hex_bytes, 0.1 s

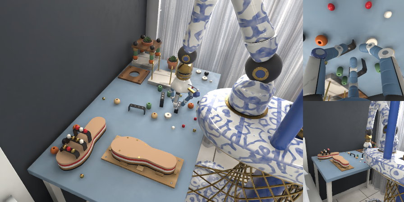R 160 651 753, -1 100 0, -99 -1 -11, 29, tips 0 -23 147, 19 11 146, -20 11 146. Base. Camera 1490, 4 65 76, 100 -6 0

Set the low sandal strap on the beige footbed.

7FF805867800800800CAE800800800800800800800800800800800800
